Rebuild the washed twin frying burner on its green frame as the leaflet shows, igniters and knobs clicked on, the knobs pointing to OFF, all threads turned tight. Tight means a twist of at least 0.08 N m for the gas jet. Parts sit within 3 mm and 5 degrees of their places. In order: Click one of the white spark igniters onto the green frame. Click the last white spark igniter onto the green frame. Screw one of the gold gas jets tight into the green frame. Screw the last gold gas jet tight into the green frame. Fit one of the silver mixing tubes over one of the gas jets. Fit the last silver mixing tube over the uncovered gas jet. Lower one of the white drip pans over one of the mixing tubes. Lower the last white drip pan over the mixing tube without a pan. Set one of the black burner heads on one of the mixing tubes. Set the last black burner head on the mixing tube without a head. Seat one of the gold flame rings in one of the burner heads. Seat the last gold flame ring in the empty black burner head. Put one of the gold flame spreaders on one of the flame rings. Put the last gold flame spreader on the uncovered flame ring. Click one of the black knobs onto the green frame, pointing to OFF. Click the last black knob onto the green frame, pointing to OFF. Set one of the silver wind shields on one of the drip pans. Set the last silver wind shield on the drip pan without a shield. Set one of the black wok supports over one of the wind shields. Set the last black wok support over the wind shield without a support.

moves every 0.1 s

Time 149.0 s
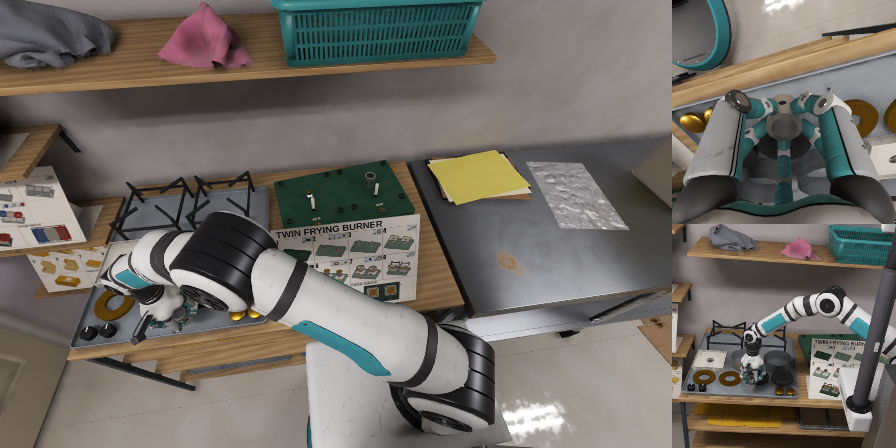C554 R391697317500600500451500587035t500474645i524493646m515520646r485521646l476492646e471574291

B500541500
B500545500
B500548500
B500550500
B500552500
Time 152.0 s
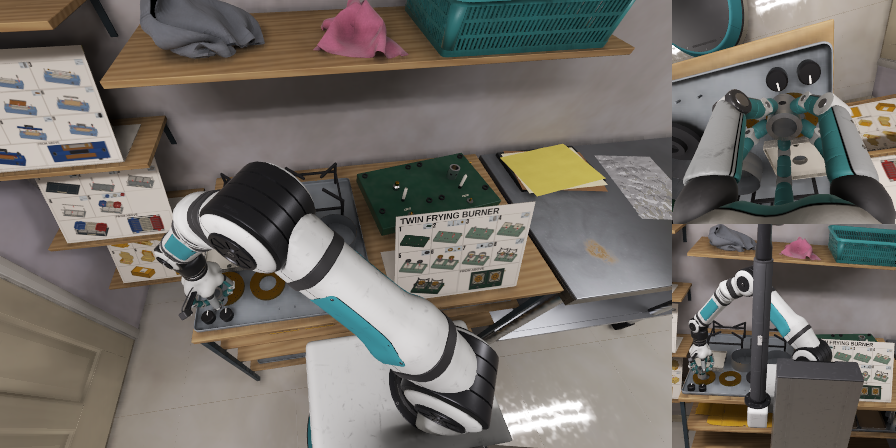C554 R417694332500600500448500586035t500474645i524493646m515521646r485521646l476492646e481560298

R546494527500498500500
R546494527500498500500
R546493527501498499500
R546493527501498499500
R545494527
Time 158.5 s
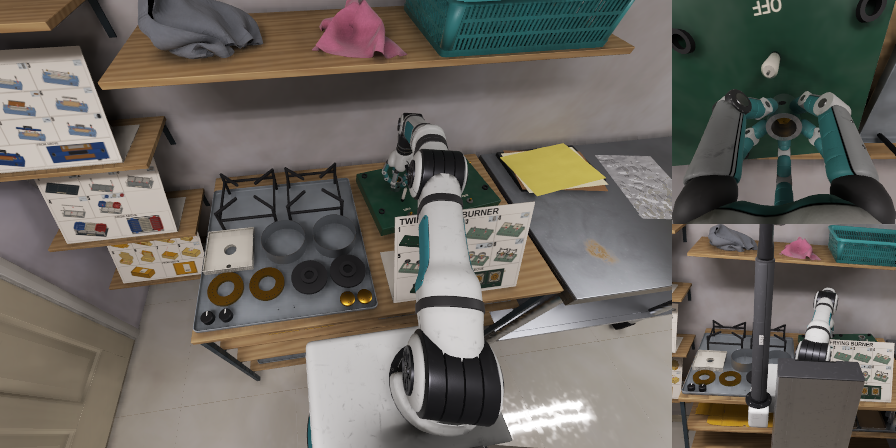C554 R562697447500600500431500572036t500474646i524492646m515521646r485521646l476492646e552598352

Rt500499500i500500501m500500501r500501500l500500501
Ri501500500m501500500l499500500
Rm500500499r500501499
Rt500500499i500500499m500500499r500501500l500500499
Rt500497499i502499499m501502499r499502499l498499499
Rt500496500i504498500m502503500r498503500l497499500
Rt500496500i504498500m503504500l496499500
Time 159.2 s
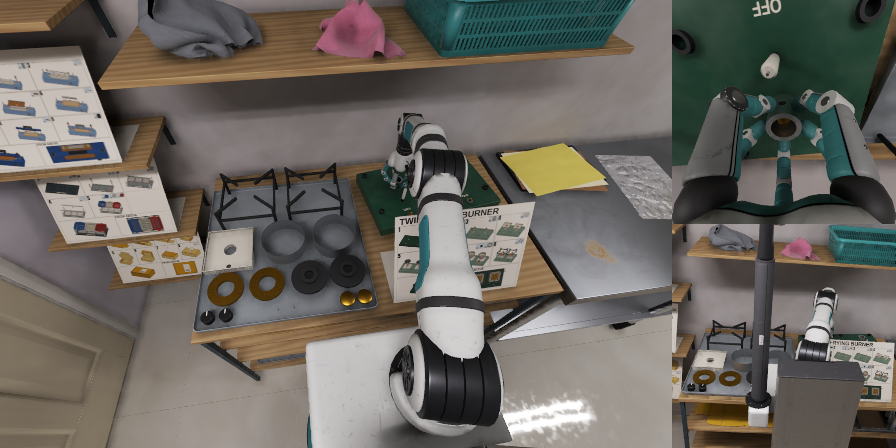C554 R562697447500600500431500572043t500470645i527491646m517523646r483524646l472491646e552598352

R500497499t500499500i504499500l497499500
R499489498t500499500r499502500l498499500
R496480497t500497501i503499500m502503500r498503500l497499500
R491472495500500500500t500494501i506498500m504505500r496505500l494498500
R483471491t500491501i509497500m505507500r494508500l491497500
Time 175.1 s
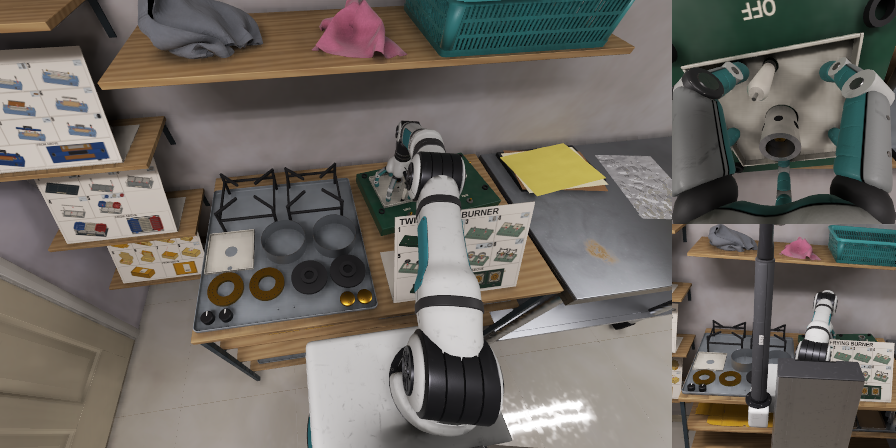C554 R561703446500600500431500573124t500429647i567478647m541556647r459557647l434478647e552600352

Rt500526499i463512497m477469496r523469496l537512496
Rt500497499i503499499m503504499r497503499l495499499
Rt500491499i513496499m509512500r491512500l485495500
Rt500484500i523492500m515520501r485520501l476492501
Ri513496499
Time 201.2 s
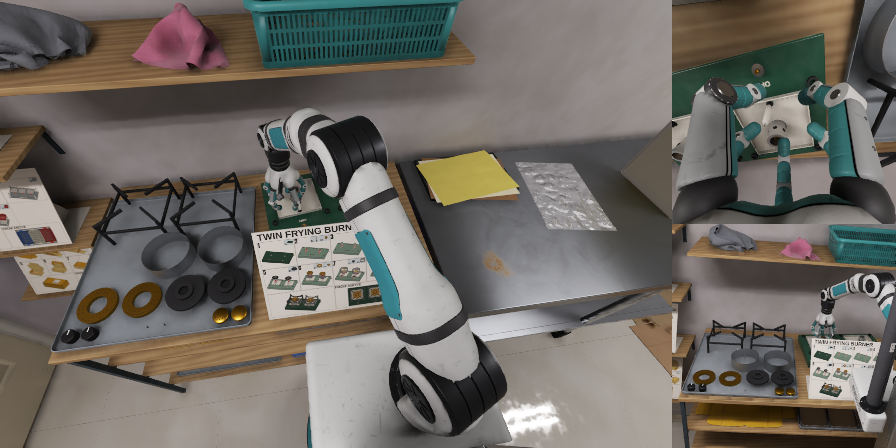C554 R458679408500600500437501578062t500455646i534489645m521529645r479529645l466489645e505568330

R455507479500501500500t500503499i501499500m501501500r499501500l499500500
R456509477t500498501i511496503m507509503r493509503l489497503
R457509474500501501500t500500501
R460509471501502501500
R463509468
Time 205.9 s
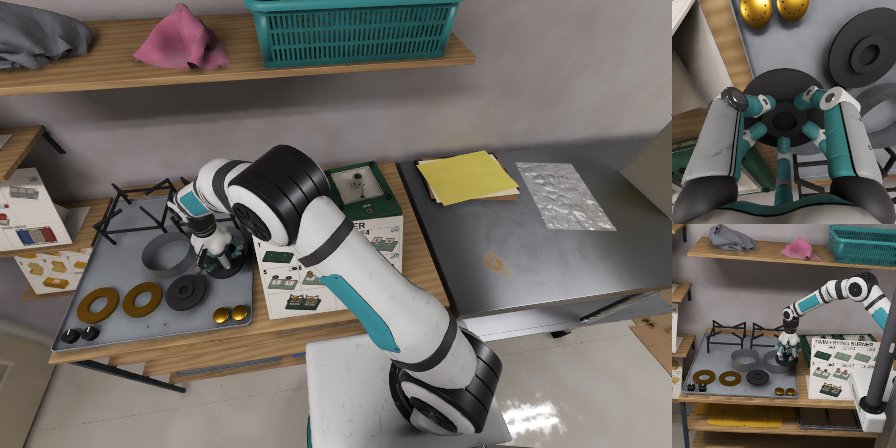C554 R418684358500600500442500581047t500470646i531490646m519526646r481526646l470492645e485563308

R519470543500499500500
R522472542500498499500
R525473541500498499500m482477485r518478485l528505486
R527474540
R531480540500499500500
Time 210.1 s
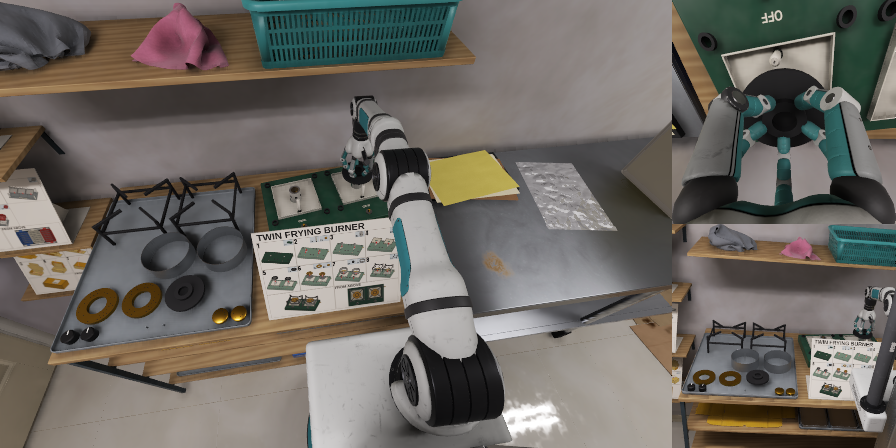C554 R523685451500600500431499572047t500470646i531491646m518526646r481526646l470491646e534597352

R501501498
R501501498
hold
hold
R501499498t500515493i478508490m486482490r516484490l521504491
R501498498t500505498i492503497m495494497r506494497l508501497
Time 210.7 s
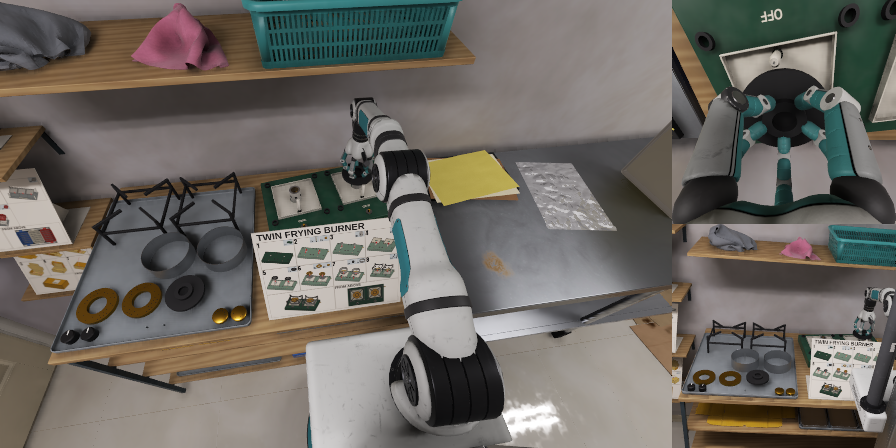C554 R523686451500600501431499572047t500470646i532491646m518526646r481526646l470491646e534598352

Rt500499500i500500501m500500501r500500501l500500501
Ri501500500m500501500r500501500l499500500
Rt500499500
Ri500500499m500500499r500500499l500500499
Rt500497499i502499499m501502499r499502499l498499499
Rt500492500i506497500m504505500r496505500l494497500
Ri507497500m505506500r496506500l493496500
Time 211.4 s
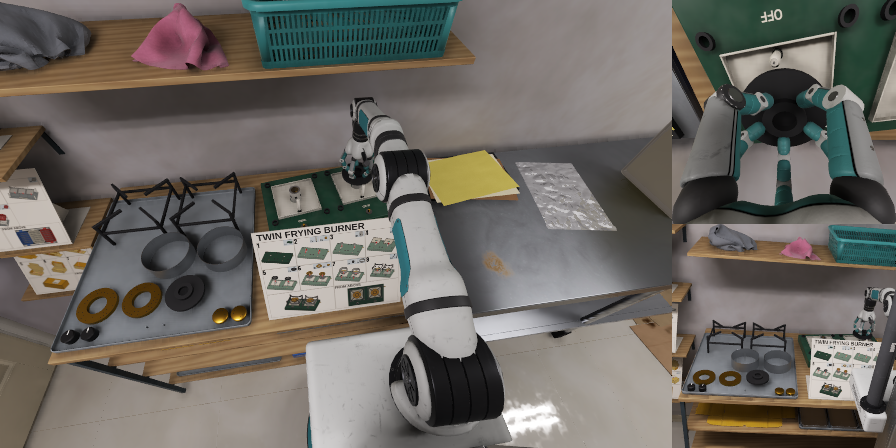C554 R523686451500600501431499572056t500465646i535489646m521530646r479529646l466490646e534598352

Ri504498501m503504501r497504501l495497501
R501498498m501501500r499501500
R501491498i499500500
R501484499t500498500i500499500m501501500r500501500l499500500
R501480499499500500500m501501500
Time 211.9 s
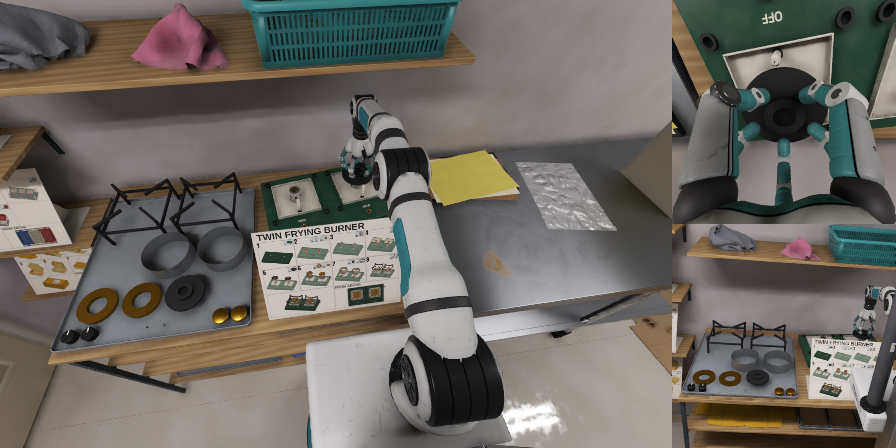C554 R523682451500600500431499572065t500460646i539487646m524533646r476533646l461487647e534596352

R501480499i501500500
R501488498
hold
hold
hold
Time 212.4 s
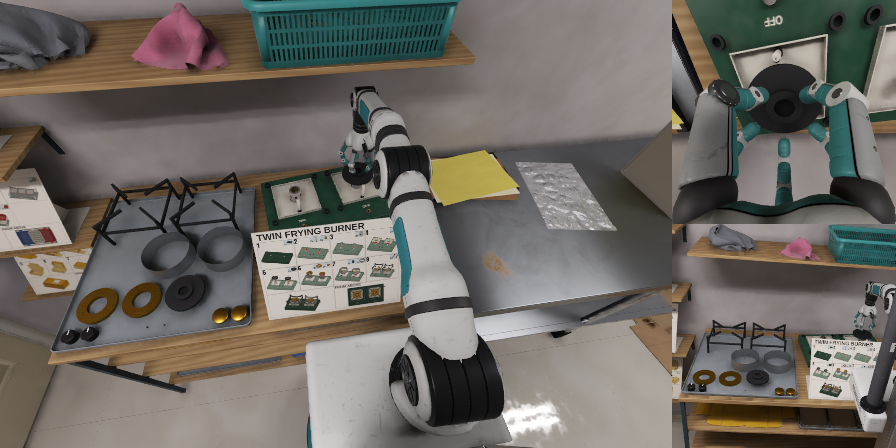C554 R523677451500600499431500572068t500458646i540487647m524534646r476534646l461487647e534595351

B500501500
B500507500
B500517500
B500528501
B500538501
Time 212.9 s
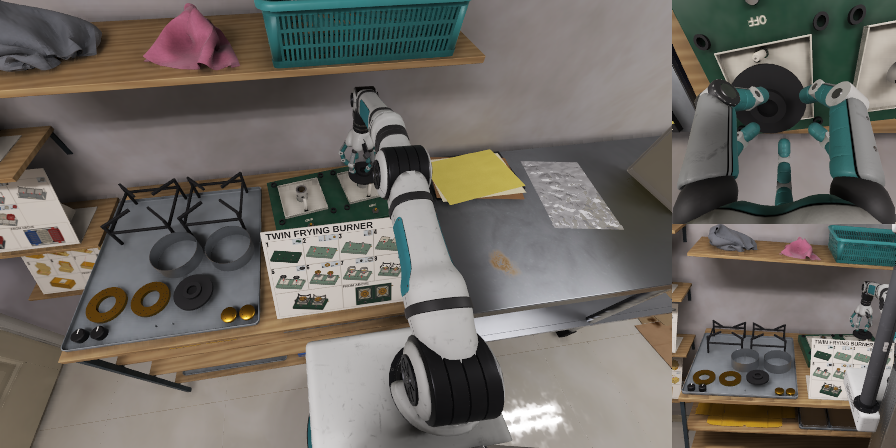C554 R522677451499600499431500572068t500458646i540487647m524534646r476534646l461487647e535595351

B499547501
B499554501
B500558501
B500561501
B499562501
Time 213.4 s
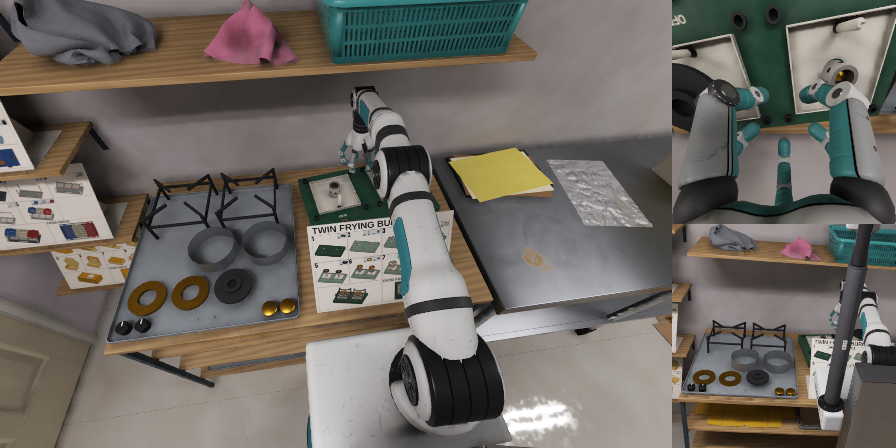C554 R523677451500600499431500572068t500458646i540487647m524534646r476534646l461487647e537595352

B499560501
B500557501
B500552501
B500544501
B500535501
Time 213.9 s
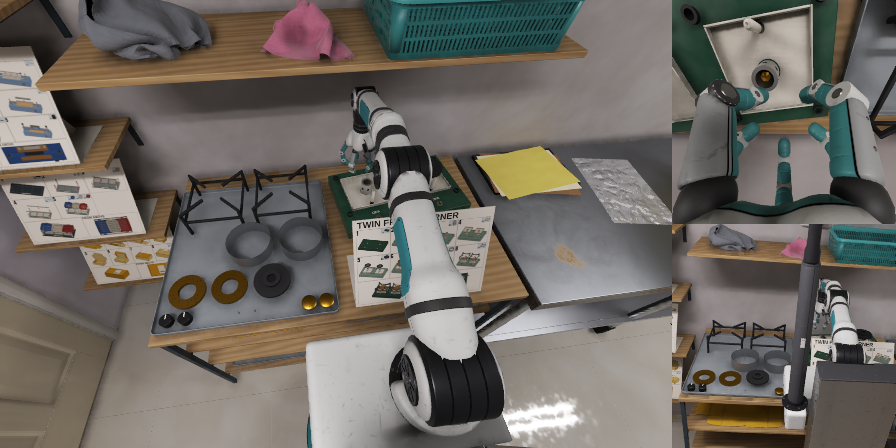C554 R524677451500600499431500572068t500458646i540487647m524534646r476534646l461487647e537595352

B500526501
B500515500
hold
hold
hold
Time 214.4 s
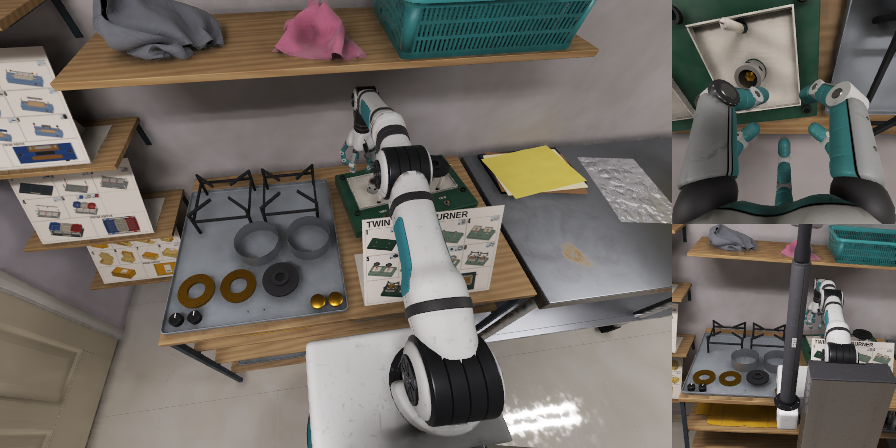C554 R524677451500600499431500572068t500458646i540487647m524534646r476534646l461487647e534595351

hold
hold
hold
hold
hold
R495500489
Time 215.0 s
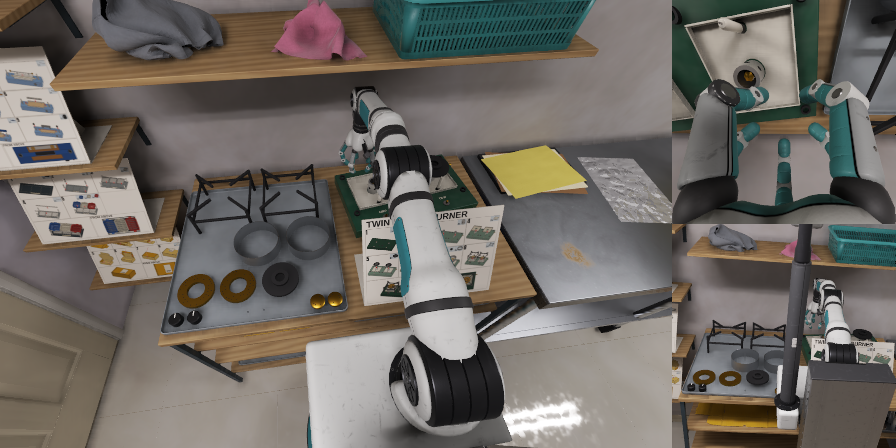C554 R523677451500600499431500572068t500458646i540487647m524534646r476534646l461487647e534595351

R488500479
R481499469
R477501462
R474501458
R473501457500500500500
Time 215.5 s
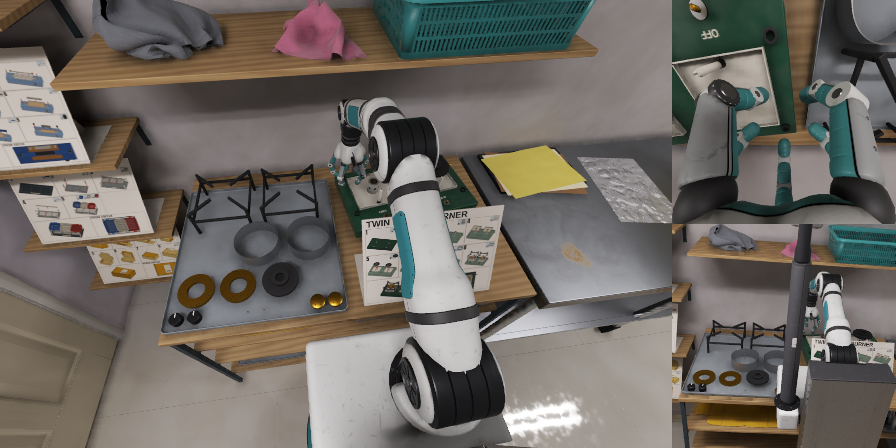C554 R512678434500600500431500572068t500458646i540487647m524534646r476534646l461487647e529573343

R473501457
R473502456
R473502456
R473502456
R473502457
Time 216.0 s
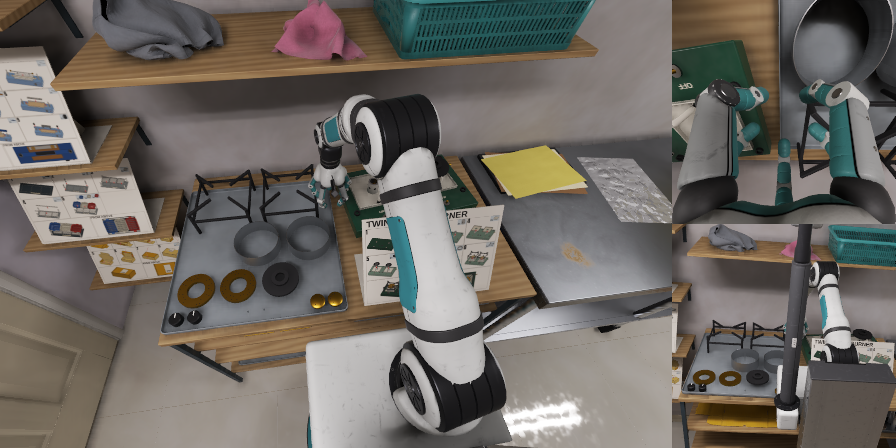C554 R496680410500600500431500572068t500458646i540487647m524534646r476534646l461487647e522558331

R473504457
R473507457
R474509457
R474511457
R474511458
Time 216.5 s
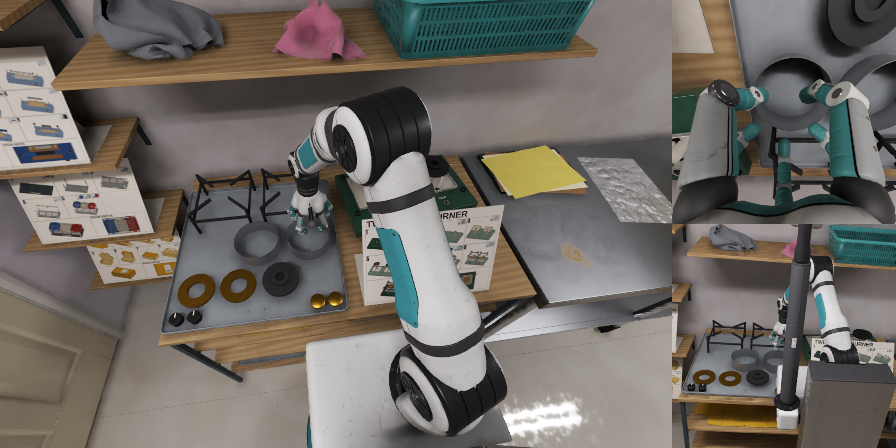C554 R480685387500600500431500572068t500458646i540487647m524534646r476534646l461487647e515552321

R474511458
R474511458
R473511457
R474511458
R476511461
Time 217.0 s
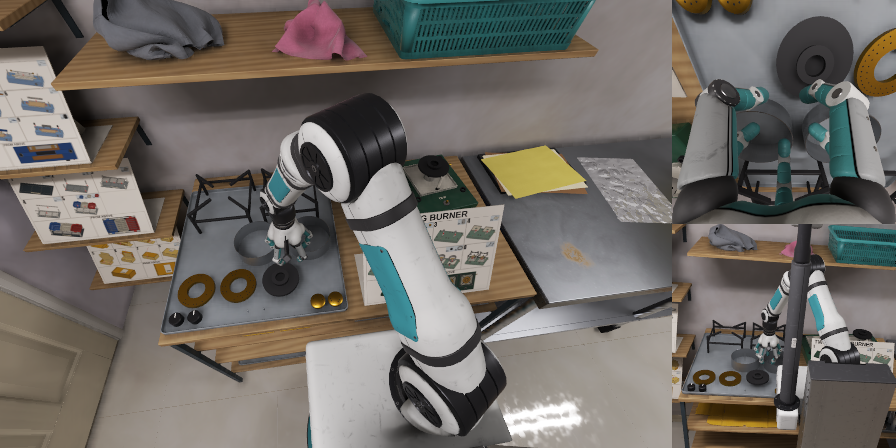C554 R465692364500600500431500572068t500458646i540487647m524534646r476534646l461487647e506550313

R479510466
R484507473
R490504481
R495501490
hold
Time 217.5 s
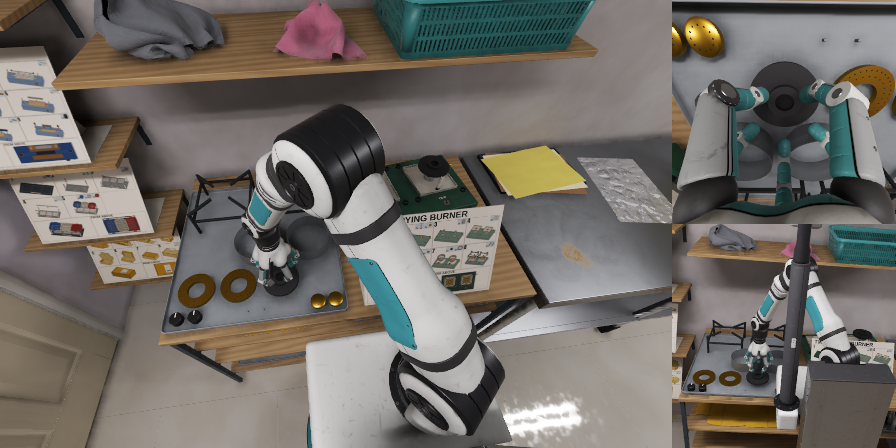C554 R457696351500600500431500572068t500458646i540487647m524534646r476534646l461487647e500551309

R501499499
hold
R501501499
R501509500
R501517501
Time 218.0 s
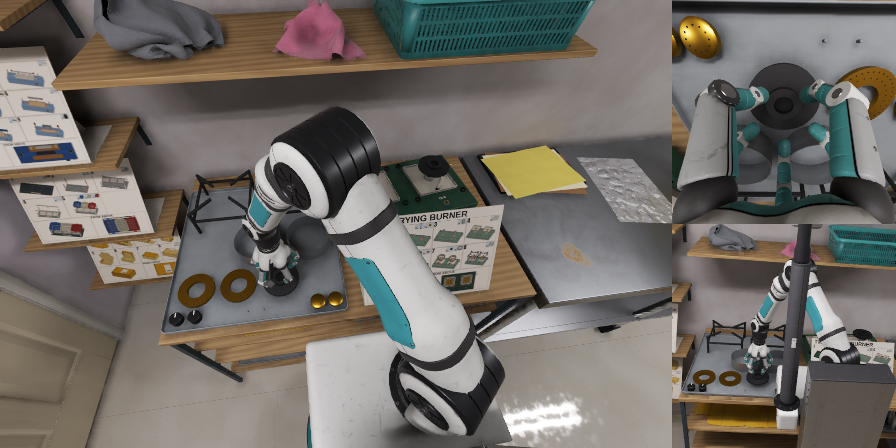C554 R456699351500600500431500572068t500458646i540487647m524534646r476534646l461487647e499552310

R501520501
R501519501
R502515500
R502510499t500501500i498500500m500499500r501499500l502500500
R501506499t500504500i495501500m498496500r502496500l505501500
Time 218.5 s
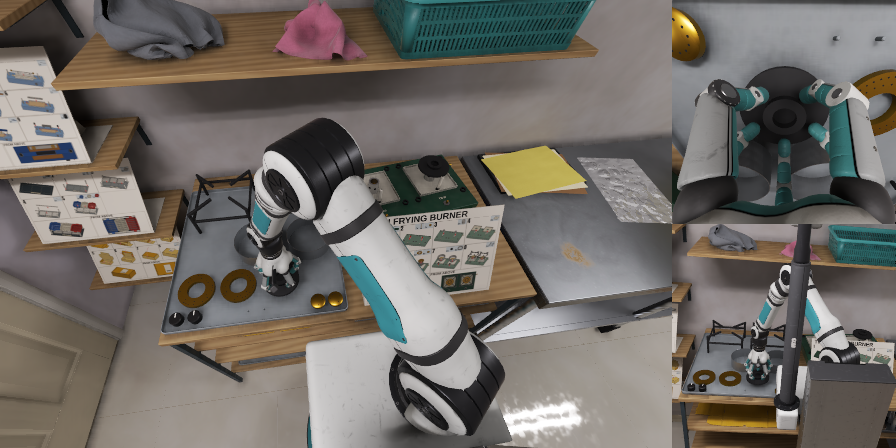C554 R457708352500600500431500572067t500459646i539487647m524534646r476534646l461487647e495558314

R501505499
Rt500504500i495502500m497496500r502496500l505502500
R501500499t500504500i496502500m497497500r503496500l504502500
Rt500504500i496502500m497497500l504502500
Rt500504500i496501500m497497500r503497500l504501500
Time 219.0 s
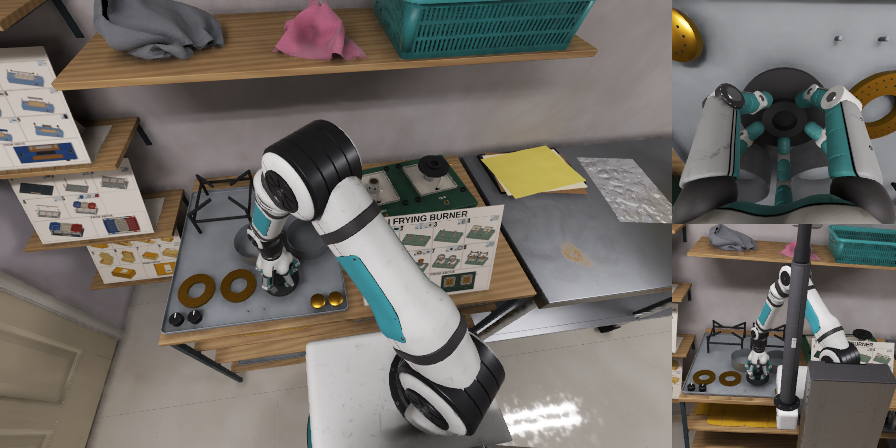C554 R456708352500600500431500572054t500465646i533489646m520529646r479528646l467490646e495559315

Rt500504500i496501500m498496500r503497500l504501500
Rt500504500i500499500m498496500r500501500l504501500
Rt500499500m499499500r500501500l501500500
Rt500507497i489504496m494491496r507490496l510503496
Rt500516493i477508490m487482490r514480490l521507490
Rt500522489i470510484m482476484r518474484l529509484
R501498499t500521490i472510485r518476485
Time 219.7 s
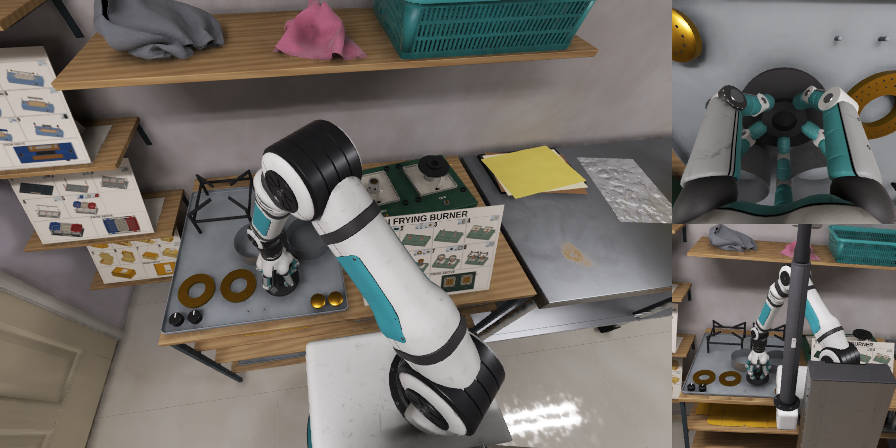C554 R457709352500600500431500572048t500468646i530489646m518526646r480526646l471491646e495559314

R501492499
R502484500l527508485
R503474501
R506466504i473511485
R512462513
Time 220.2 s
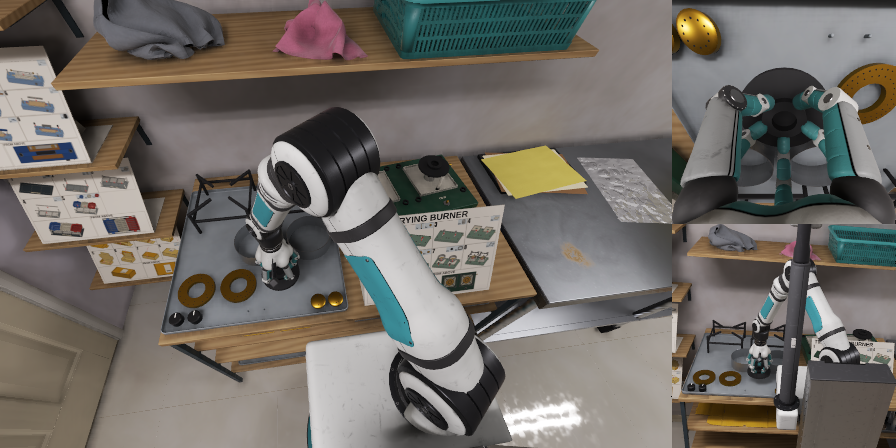C554 R458697354500600500430500572048t500469646i530489646m518526646r480526646l471491646e499553311

R520462522
R527468529
R532475534
R534482537
R535486538
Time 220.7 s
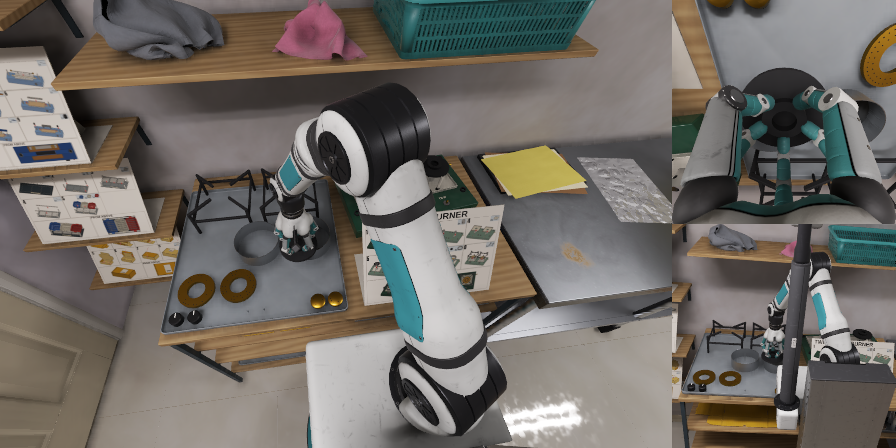C554 R474684372499600499431500572048t500469646i530490646m518526646r480526646l471491646e512546313

R535488538
R535487538
R535487538
R535488538
R535488538
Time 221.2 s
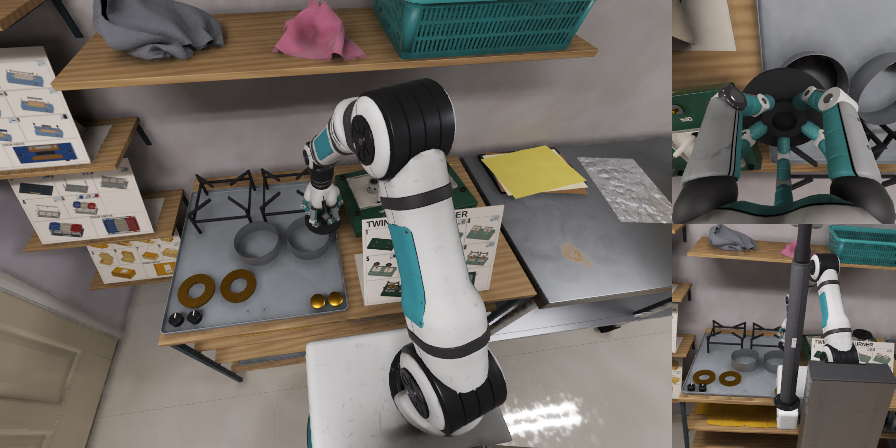C554 R493679393500600499431500572048t500469646i530490646m518526646r480526646l471491646e521549321

R535488538
R535487539
R535488538i474512485l528507485
R535488538
R535488538
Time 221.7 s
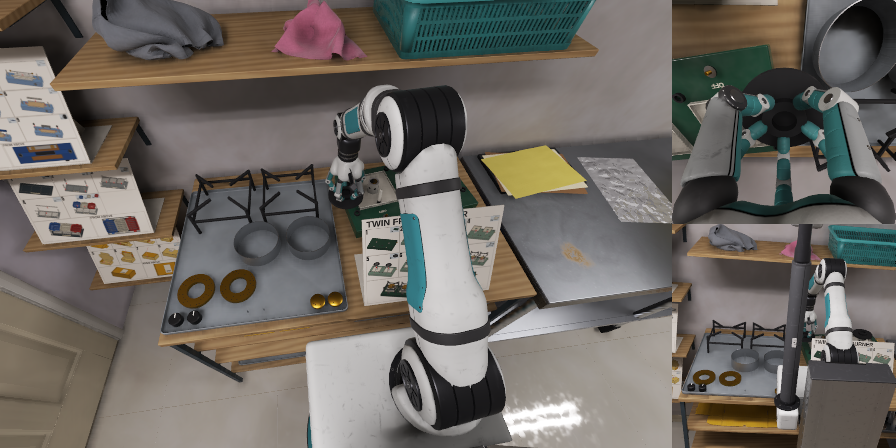C554 R512673415500600499431500572048t500469646i530490646m518526646r480526646l471491646e529555330

R535487538
R536488538
R536490538
R535494537
R532502534
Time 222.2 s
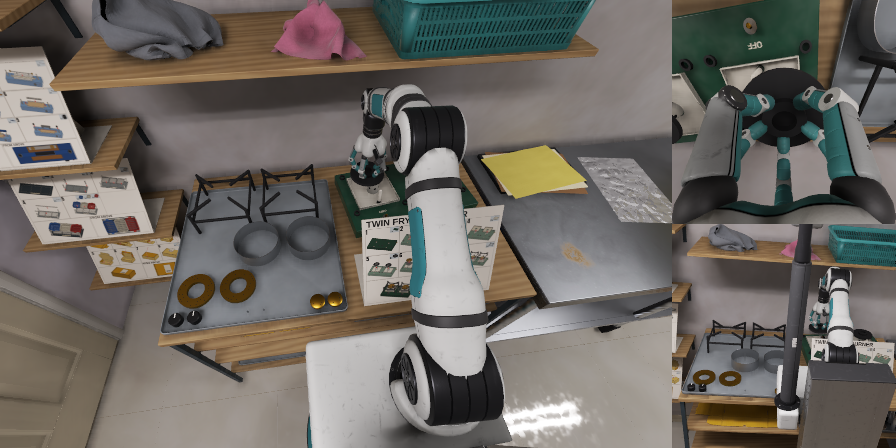C554 R531670437500600499431500572048t500469646i530490646m518526646r480526646l471491646e537568341

R527511529
R518517519
R510519510
R504515503
R501510500
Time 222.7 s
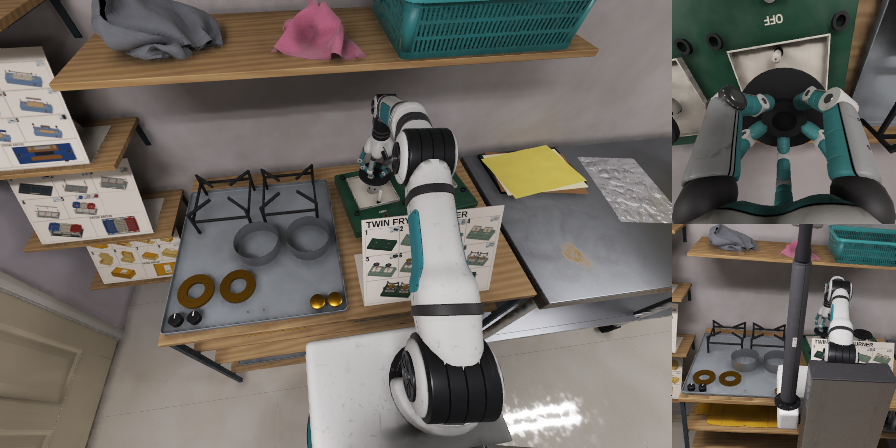C554 R539680444500600499431500572048t500469646i530490646m518526646r480526646l471491646e541583348

R501504499
hold
Rt500519491m484476485r519477485
hold
R500497499
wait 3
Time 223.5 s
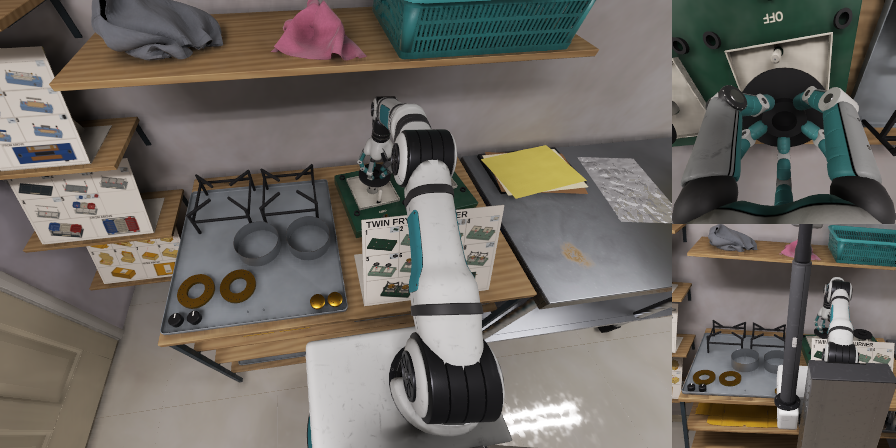C554 R539682445500600500431500572048t500469646i530490646m518526646r480526646l471491646e541584348

R501499499501501500500
R501501499
R501502498500500500500
R500502498
R500502499
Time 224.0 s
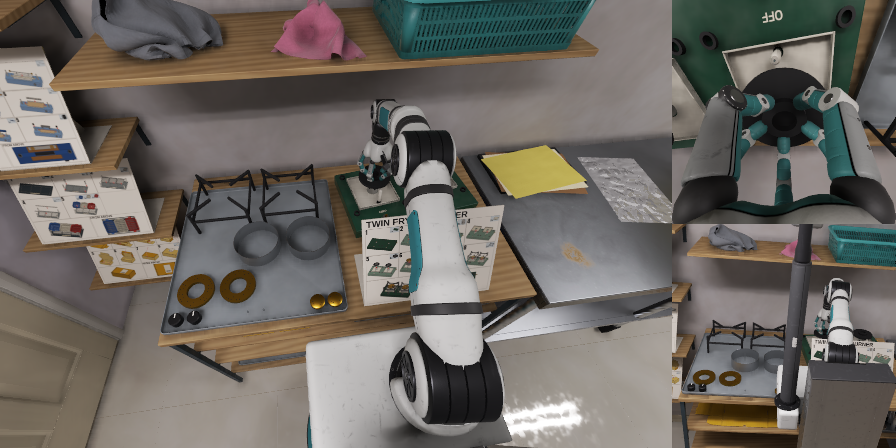C554 R538684445500600500431500572048t500469646i530490646m518526646r480526646l471491646e541585349

R501502499
R501502498
R501501498
R501500499
hold
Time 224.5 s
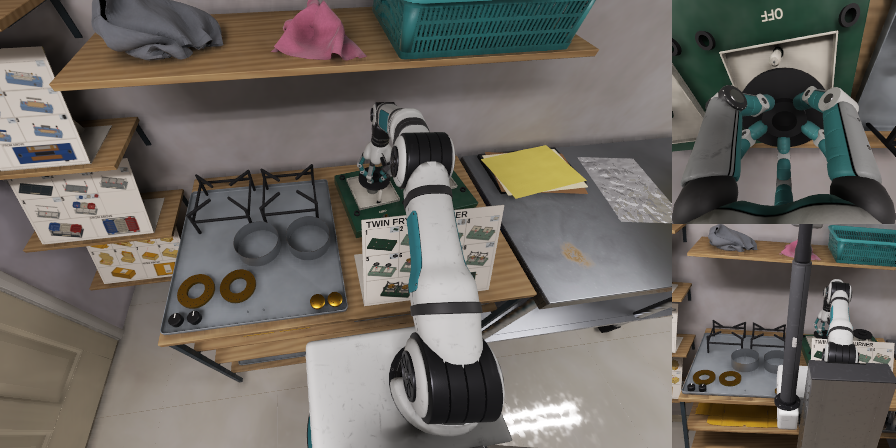C554 R539686445500600500431500572048t500469646i530490646m518526646r481526646l471491646e541586349

hold
R500499499t500515494i480510490m487482490r515482490l522505490
Rt500505498i493504497m495493497r505494497l508502497
R500498498t500499500i500500501m500500501r500500501l500500501
Ri501500500m500501500r500501500l499500500
Rt500499500m500500499
Ri501500499m500500499r500500499l500500499
R501499499t500498499i502500499m502502499r499502499l498499499
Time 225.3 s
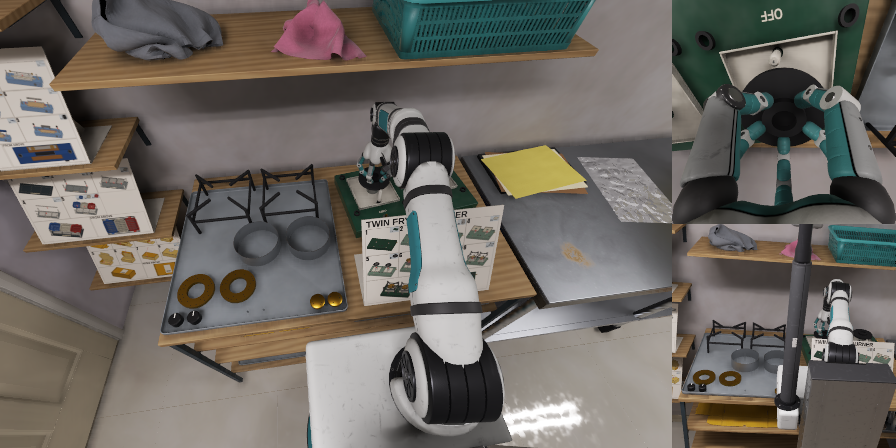C554 R538686445500600500431500572053t500466646i532489646m519528646r479528646l468490646e541586349

Rt500494500i506498500m504505500r497505500l493497500
Rt500493500m505505500r497505500l492497500
Rt500496501m503504501r498503501l494498501
R501497499l498499500
R500489498
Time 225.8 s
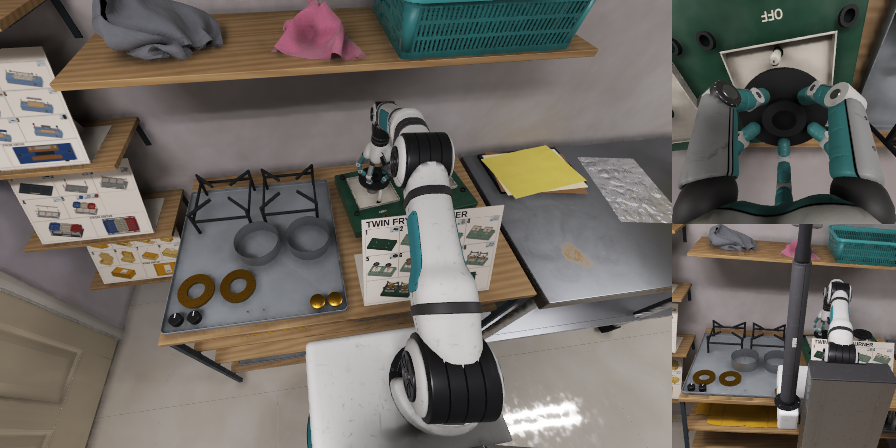C554 R539685445500600500431500572065t500460646i538487646m524533647r476533647l461487647e541586349

R497481496t500497500i503499500m502502500r499502500l498499500
R490479491t500493500i507498501m504505500r497505500l494498500
R481481485t500490500i509497500m506507500r495507500l491497500
R469488478t500489500i511497500m507509500r493509500l489497500
R460495472t500489500i511497500m507509500r493509500l489497500
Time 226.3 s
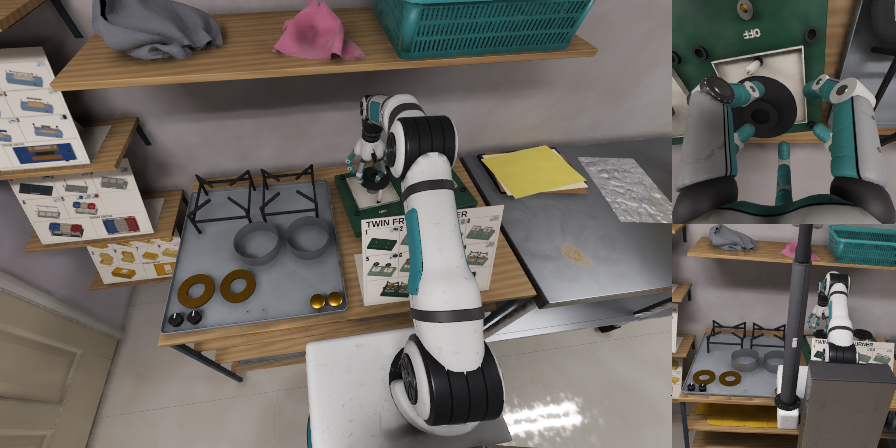C554 R527677437500600501431500572085t500449646i547484647m530540647r471540647l452484647e537575344

R457499469t500489500i512497500m507510500r493510500l489496500
R457499469t500489500i512496500m507510500r493510500l488496500
R457500470t500489500i512496500m507510500r493510500l488496500
R457501470t500488500i512496500m507510500r493510500l488496500
R458502470
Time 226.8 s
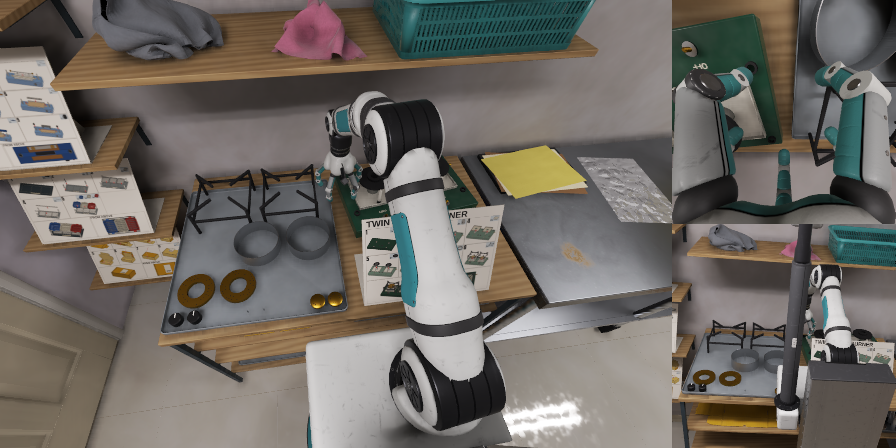C554 R503677421500600501431500572120t500432647i565479647m540555647r460555647l435479647e526563336

R458502470
R458502469
R458501470
R458502470
R458502470
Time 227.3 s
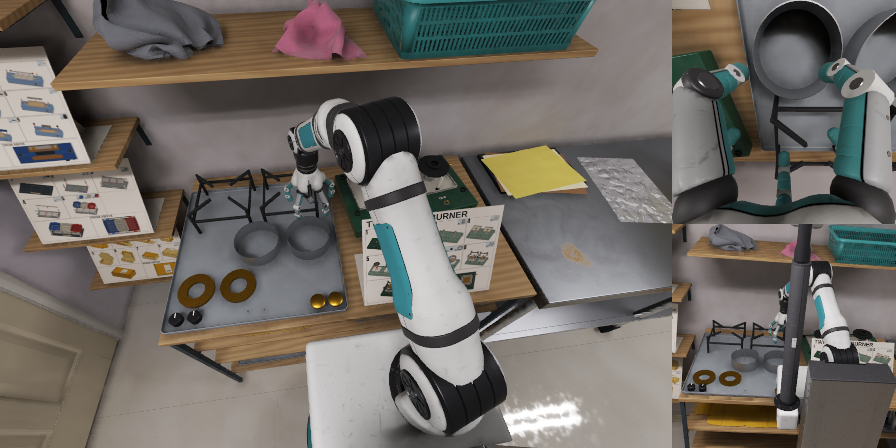C554 R478679405500600501431500572126t500429647i568478647m542557647r459557647l433478647e515559329

R458501470
R457502470
R457502470r499501500
R458503469
R459506470
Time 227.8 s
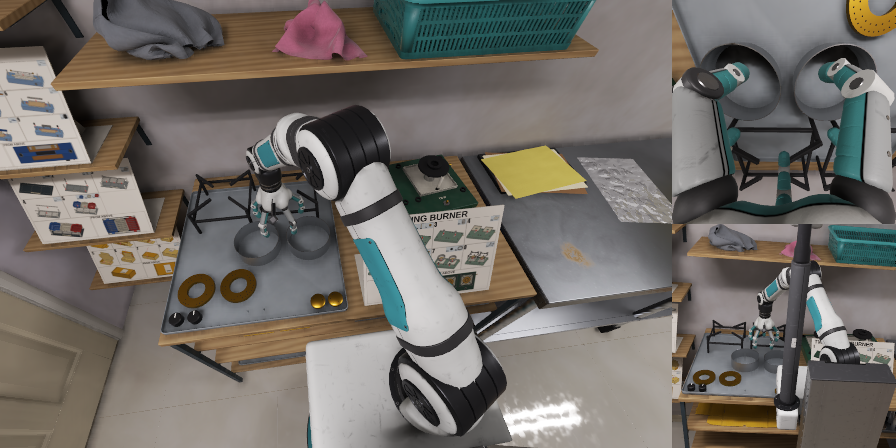C554 R454681388500600500431500572126t500429647i568478647m542557647r458558647l433478647e504558322

R459509470
R459511471
R459512471
R460513471
R460513471
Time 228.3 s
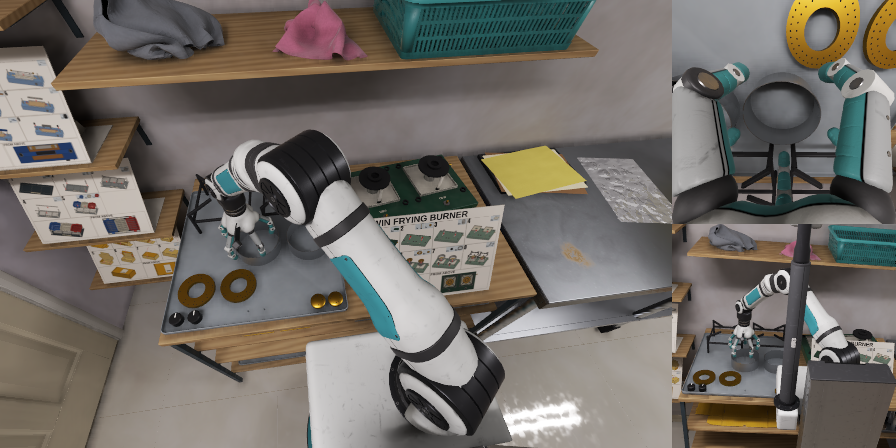C554 R430688373501600500431500572126t500429647i568478647m542557647r458558647l433478647e492564317

R459513471
R459514471
R460514471
R460513471
R459513471
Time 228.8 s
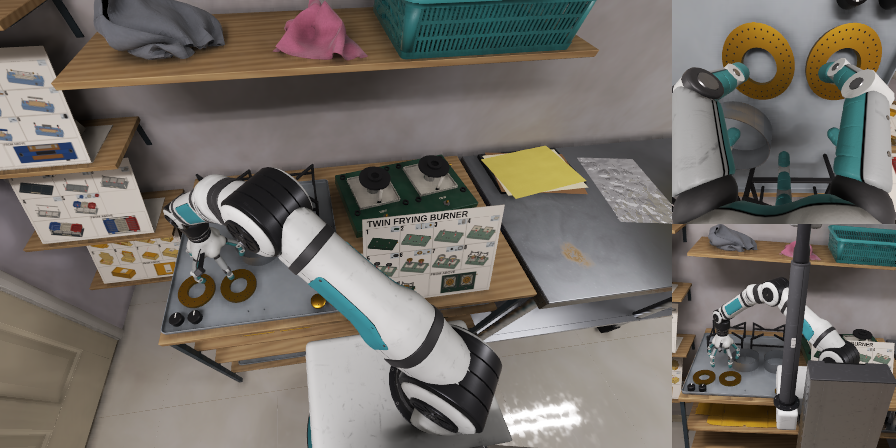C554 R407696357501600500431500572126t500429647i568478647m542557647r458558647l433478647e479575311

R460513471
R463512474
R468511477
R476508482
R484505487
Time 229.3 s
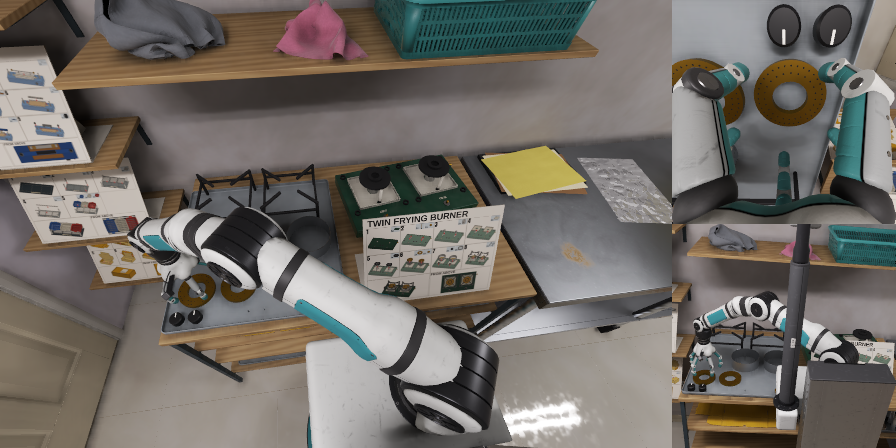C554 R389703345501600500431500572126t500429647i568478647m542557647r458558647l433478647e469589305

R493501493
R499500497
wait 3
R501498499
hold
R501498500
hold
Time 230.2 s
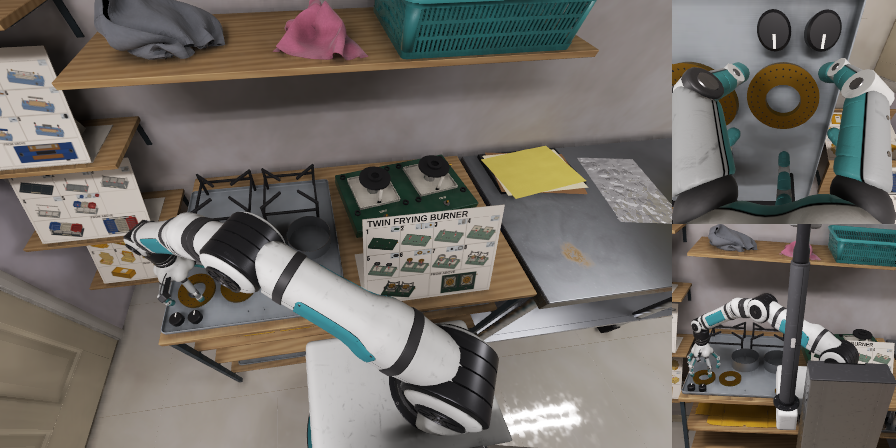C554 R387703344500600500431500572126t500429647i568478647m542557647r458558647l433478647e468590304

R502499499500501500500
hold
hold
R502504499
R502514499
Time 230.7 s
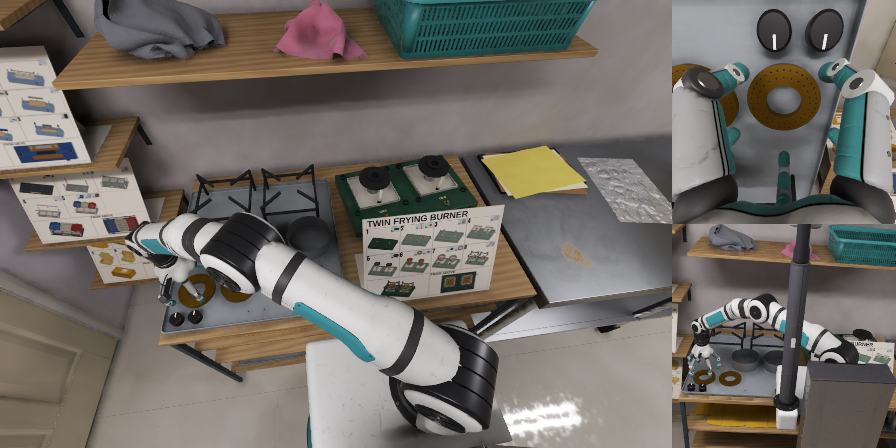C554 R388705344500600500432500573126t500429647i568478647m542557647r458558647l433478647e468591304

R502519499
R502519499
R502516499
R502512499t500501500r499501499
R501508499t500504500i497501500m498497500r501498499l503501500
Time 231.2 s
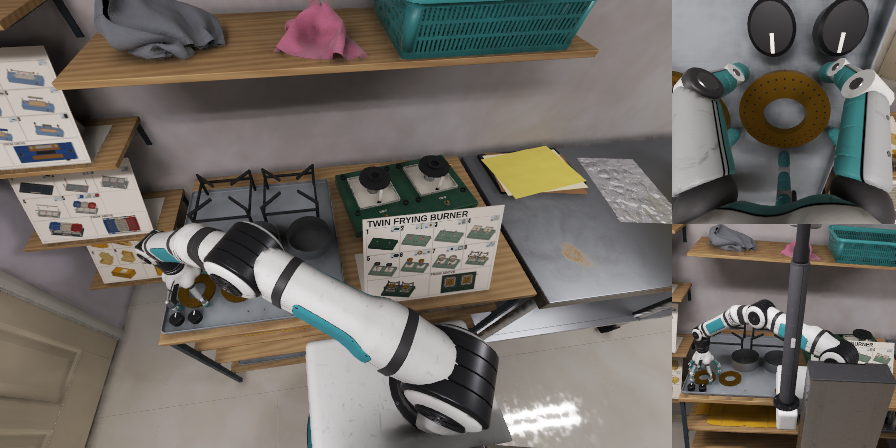C554 R388715344500600500432500573126t500429647i568478647m542557647r458558647l433478647e466598305

R501506499t500505500i496501500r502497500l504502500
Ri496501500m497496500r503496500l504502500
R501499499t500503500i496501500m497496500r503496500l505502500
Ri496502500m497496500r503496500l505501500
Ri496502500m497496500r503496500l505501500
